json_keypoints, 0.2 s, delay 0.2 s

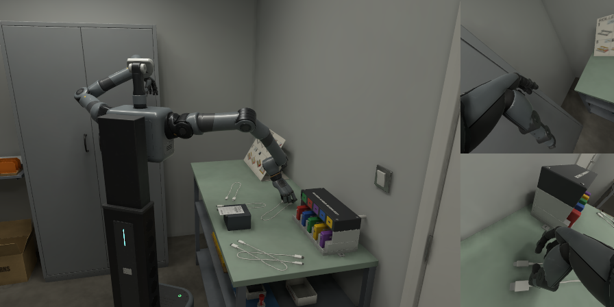R 294 -704 891, 32 -12 -94, -71 -69 -16, 11, tips 17 27 108, 26 66 109, 6 44 75, -13 40 67. L 521 207 1385, 0 0 -100, -100 0 0, 96, tips 17 13 122, 29 -106 123, 6 -107 125, -18 -107 121. Base. Camera -1366 -861 1668, 92 27 -30, 28 -96 1
{"right": {"points": [254.9, -690.3, 1003.4, 304.8, -693.7, 893.2, 282.6, -715.2, 888.3], "thumb": [17.4, 26.9, 107.7], "index": [25.7, 65.7, 109.1], "middle": [5.6, 43.7, 75.0], "ring": [-13.1, 40.3, 66.9]}, "left": {"points": [521.0, 207.3, 1504.8, 463.0, 207.3, 1384.8, 579.0, 207.2, 1384.7], "thumb": [16.9, 12.7, 121.9], "index": [29.1, -106.0, 123.5], "middle": [5.6, -106.9, 124.6], "ring": [-18.0, -107.0, 121.0]}, "base": [0.0, 0.0, 0.000]}

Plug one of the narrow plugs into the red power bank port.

{"right": {"points": [255.0, -694.6, 967.0, 304.7, -698.9, 856.8, 282.4, -719.9, 851.9], "thumb": [17.3, 26.9, 107.7], "index": [25.7, 65.7, 109.8], "middle": [5.6, 43.7, 74.4], "ring": [-13.1, 40.3, 66.2]}, "left": {"points": [521.2, 207.0, 1504.8, 463.1, 207.0, 1384.8, 579.1, 207.0, 1384.7]}}
